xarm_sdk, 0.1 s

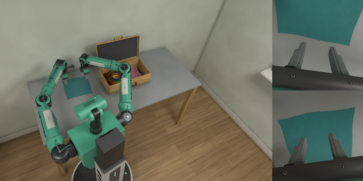R 687 -252 922, 0 1 -100, -98 22 0, 44. L 727 -70 918, 0 -1 -100, -98 21 0, 47. Base. Camera -577 311 2293, 48 -46 -75, -60 -79 11
right.set_servo_cartesian([687.1, -251.6, 922.0, 179.9, 0.4, -102.7])
right.set_gripper_position(342)
left.set_servo_cartesian([727.1, -69.9, 917.7, -179.9, -0.4, -102.3])
left.set_gripper_position(360)
base.move(0.0, 0.0, 0.0)

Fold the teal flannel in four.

right.set_servo_cartesian([687.0, -251.7, 916.8, 179.9, 0.4, -102.7])
left.set_servo_cartesian([727.2, -69.2, 912.8, -179.9, -0.4, -102.3])
